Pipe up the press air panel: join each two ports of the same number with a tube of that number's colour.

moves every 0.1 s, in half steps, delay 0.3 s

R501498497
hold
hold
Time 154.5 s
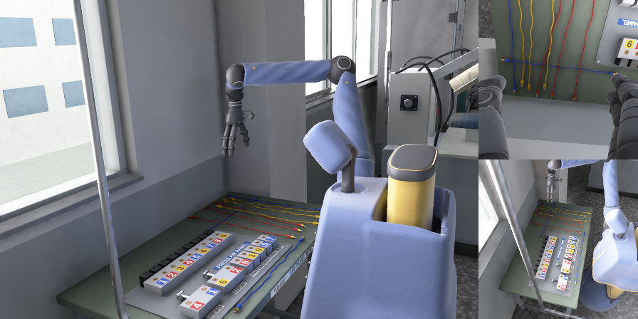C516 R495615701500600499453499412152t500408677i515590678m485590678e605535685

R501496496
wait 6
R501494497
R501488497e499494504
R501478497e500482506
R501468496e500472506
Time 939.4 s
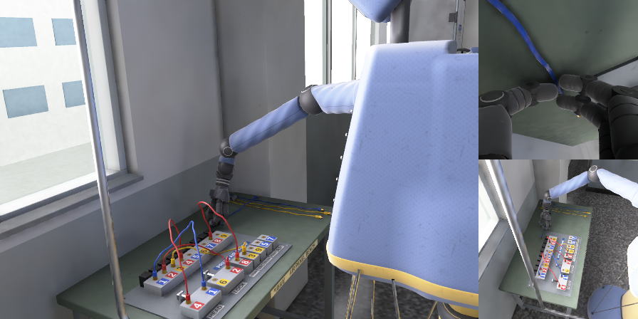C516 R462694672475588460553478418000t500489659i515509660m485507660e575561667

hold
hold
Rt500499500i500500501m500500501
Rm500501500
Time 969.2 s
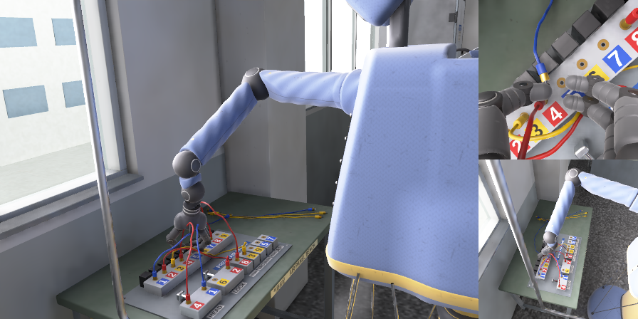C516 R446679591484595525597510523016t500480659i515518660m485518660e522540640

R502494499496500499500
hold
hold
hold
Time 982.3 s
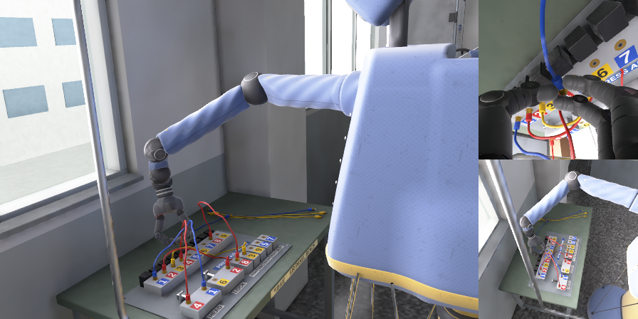C516 R435676596517596476596490526000t500489659i515514660m485504657e519541637

R481494514525484532500t500508495i500490494m500498499
R483500514523482533500i500489494m500497499
R485508511520482531500t500509494m500497498e525498519
R488512510515484527500i500488494e522506518
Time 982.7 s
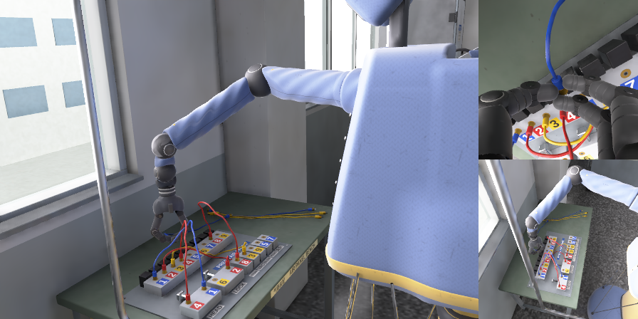C516 R430675601496600497592505538000t500489659i515514660m485503657e524535641

R491512505511488522500t500510494i500487494m500497499
R496508501506494513500
hold
R501496497501500502500t500508495i500488494m500499499
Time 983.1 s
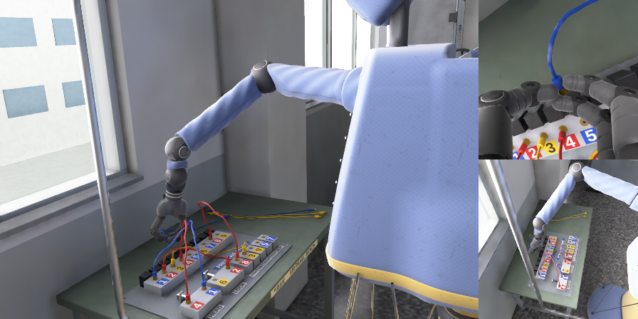C516 R426677604474596508584518551000t500489659i515514660m485502656e528535644

Rt500504498i500491496m500502501
R502498499i500492496
R511512495m500502501
R525528486
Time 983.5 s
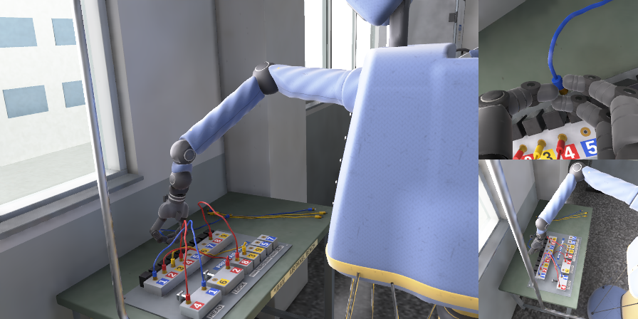C516 R425678604470595510582521553000t500489659i515514661m485502657e529536645

R524528484
R514512490
R510502491t500505497i500491495
R510500491t500506497i500490495m500499500
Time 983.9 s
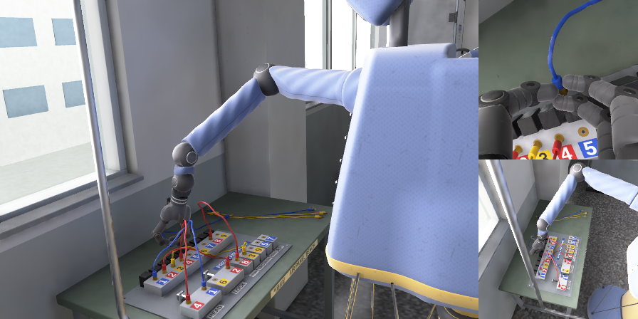C516 R429682603470595510582521553000t500489659i515514661m485504658e530539646

R508500491t500507496i500489494m500498499
R506500494t500508495i500488494
R508500493t500509494i500488493m500498499
R512500492t500510493i500487492
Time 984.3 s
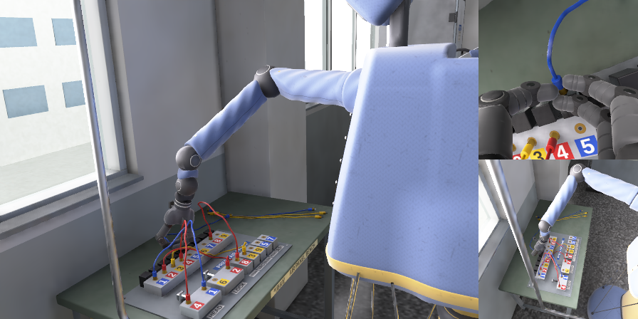C516 R430683601470595510582521553000t500489659i515514661m485503657e530539646

R514498490i500488493
R515494487t500510494m500498499
R517494486i500488493
R515494489t500511493i500489495
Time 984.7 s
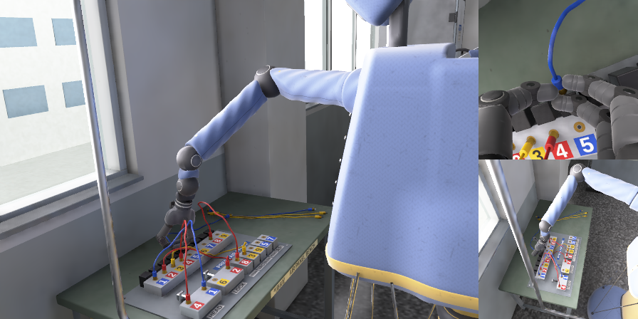C516 R431683601470595510582521553000t500488659i515514660m485502657e531539647

R510494493
hold
hold
hold
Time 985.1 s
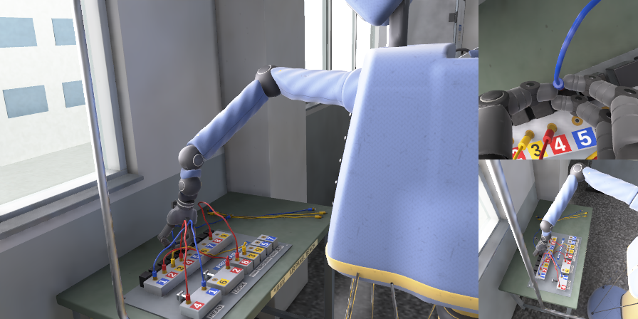C516 R433682600469595510582521553000t500488660i515515662m485501657e532538647

Ri500487493
hold
hold
hold
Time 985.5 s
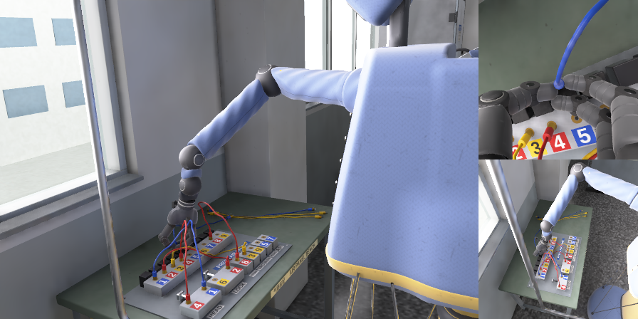C516 R433682600470595510582521553000t500488660i515515662m485501657e532538647

hold
Rt500517488i500482490m500494496
Rt500522483i500477486m500489493
Rt500523482m500489492
Ri500475485
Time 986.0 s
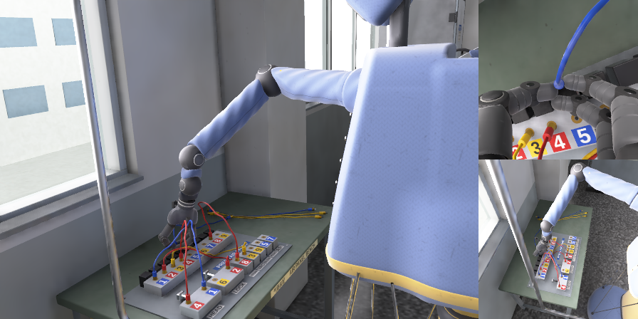C516 R433682600470595510582521553000t500488660i515516662m485501657e532538647

Rt500524482m500490492
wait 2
R503496497
R503492497
R504486499
R505480496502502499500
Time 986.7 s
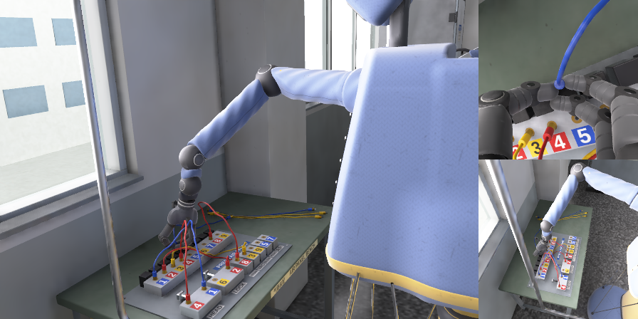C516 R433682599470595510582521553000t500489660i515516662m485500657e532538647

R511480495507512502500e486488490
R514482491511526503500
R514482491516534503500
R515484489518536503500i500473484m500489492
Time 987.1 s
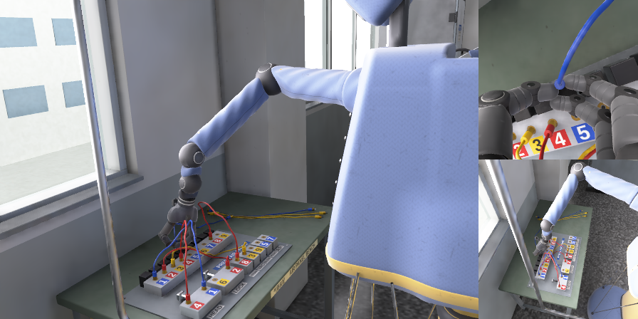C516 R435679599469594513584520550000t500489660i515516662m485500657e531536646

R514488491518532503500
R510490493515524500500
R507492496508514500500
hold
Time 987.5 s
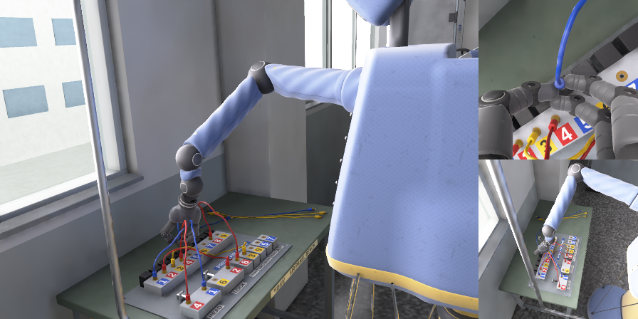C516 R438676598472591531594519530000t500489660i515516662m485500657e522535639

Rt500520485i500475485m500491493
R501498497502500499500t500517488i500478487m500493495
R503498495t500514491i500481489m500496497
R512502484505500496500t500512493i500483491m500498499
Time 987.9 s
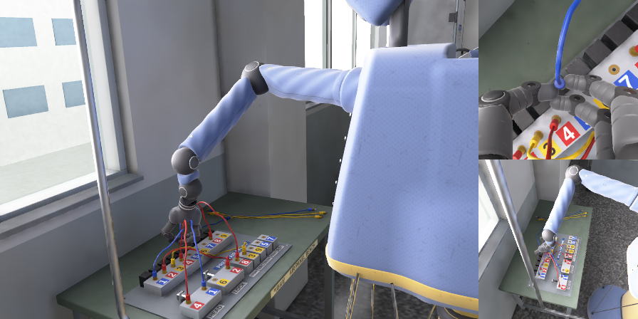C516 R439675598474590535595518525000t500489660i515516662m485500657e519535637

R523508474509500495500
R530512468510500497500t500513491i500482490m500497497
R530514468510500497500t500512492i500483491m500497498e473512473
R521518481e479512479
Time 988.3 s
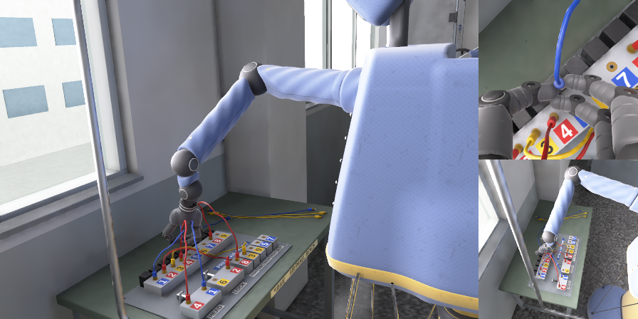C516 R441677596476589538595515526000t500489660i515516662m485500657e515535633

R508516491
R501508497
R501502497i500485493
hold
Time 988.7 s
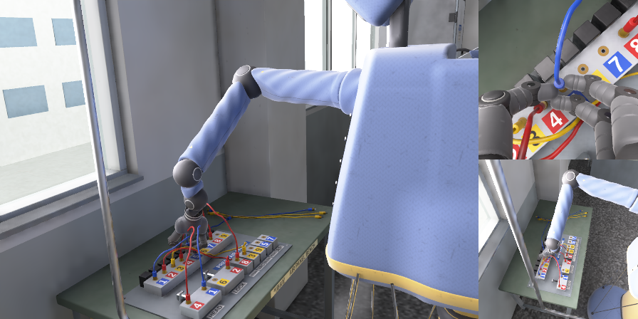C516 R446681592476588542596513526000t500489660i515516662m485500657e511537629

hold
hold
hold
hold
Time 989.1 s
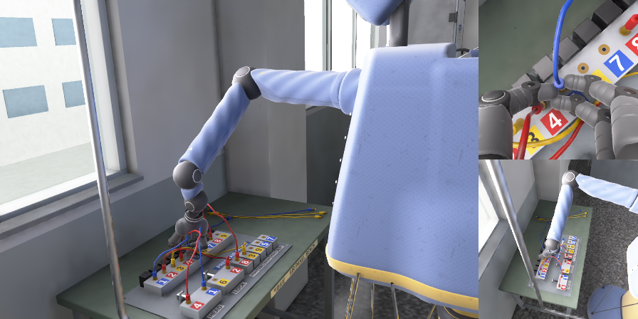C516 R446681592477588542596513526000t500489660i515516662m485500657e510538629

R499498498
R498498501
R500500500
R501502497
R501502497
hold
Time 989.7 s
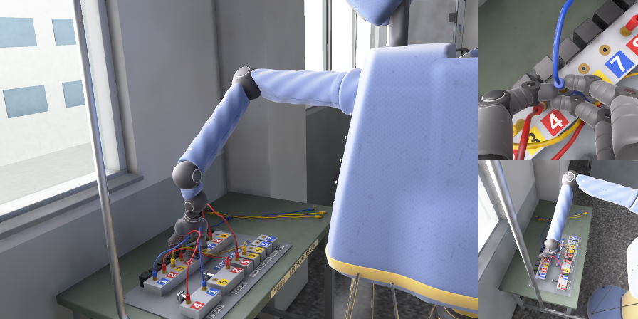C516 R445682592477588542596513526000t500489660i515516662m485500657e510538629

R501502496
hold
R501502497t500515490i500483492m500495497
R504504499t500517488i500481490m500494496
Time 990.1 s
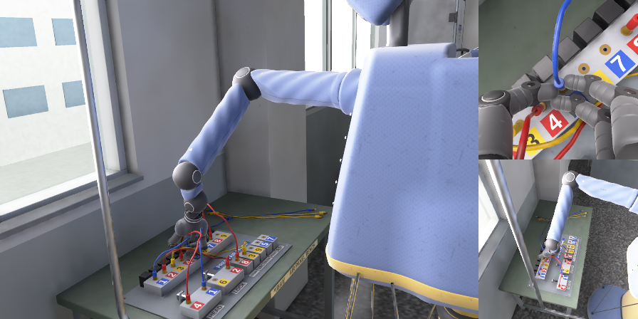C516 R445682592477588542596513526000t500489660i515516662m485500657e510539629

R503504497t500519486i500479488m500492494
R501504496t500521484i500477487m500491493
Rt500523483i500476486m500489492
Rt500523482i500475486m500488492
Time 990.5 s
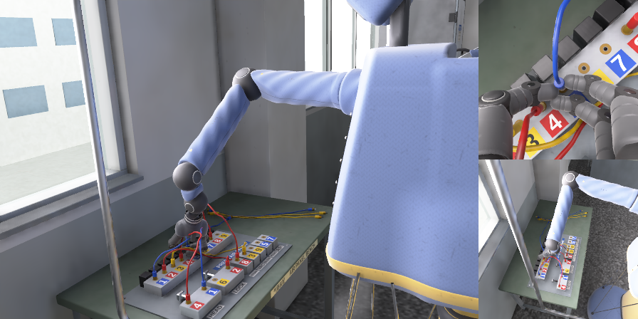C516 R445683592476588542596513526000t500489660i515516662m485500657e510539629

R503502497i500475485
Rt500523482
hold
hold
R505502494
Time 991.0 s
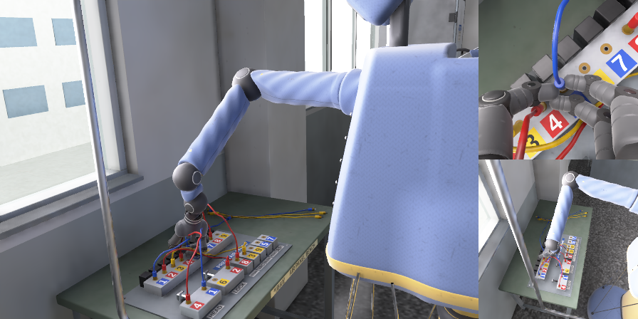C516 R445683592476588542596513526000t500490659i515516662m485499657e510539629

R506502492
R508504491
R510504491
hold
R508506491
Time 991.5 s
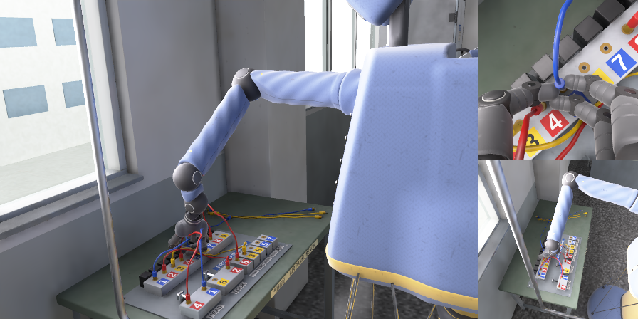C516 R445683592476588542596513526000t500490659i515516662m485499657e510539629

hold
hold
hold
hold
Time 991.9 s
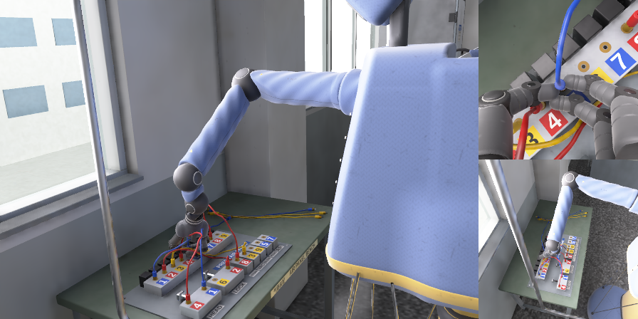C516 R446683591476587542596513526000t500490660i515516662m485499657e510539628

hold
hold
hold
hold
hold
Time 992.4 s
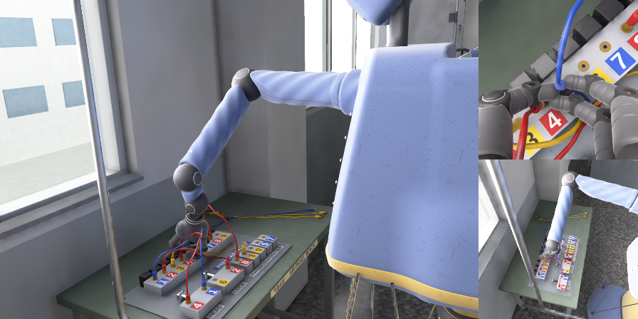C516 R446683591476587542596513526000t500490659i515516662m485499657e510539628

hold
hold
hold
hold
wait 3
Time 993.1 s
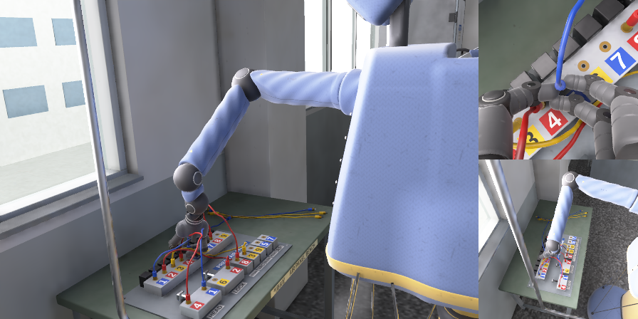C516 R446683591476587542596513526000t500490659i515516662m485498657e510539628

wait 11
R505506496
R505508496
R505510494499500498500
R503510495497500497500
R503512495
